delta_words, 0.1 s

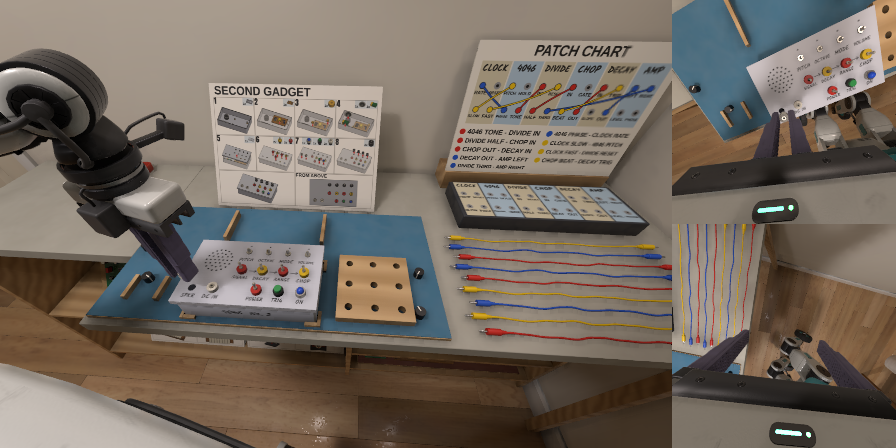R 437 203 22, 0 100 0, 3 0 -100, 128. L -244 336 240, 1 100 0, 95 -1 -32, 16. Base. Camera 458, 0 70 71, 100 0 0

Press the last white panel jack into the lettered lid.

R right 0 tipaway 0 L left 5 down 14 tipaway 0 close 16 B500500500
